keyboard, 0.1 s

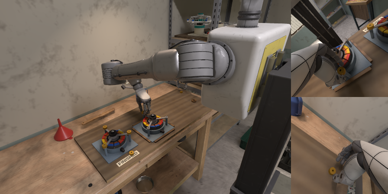R 285 639 1348, -1 100 0, -67 -1 74, 38, tips 14 23 134, 26 78 135, 7 78 136, -11 43 71. L -39 605 937, -1 100 0, -64 0 77, 28, tips 15 -28 134, 26 -72 136, 7 -72 136, -11 -46 62. Base. Camera 709, -2 47 88, 100 4 0

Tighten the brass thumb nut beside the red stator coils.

L> q12 ring 0 1 2
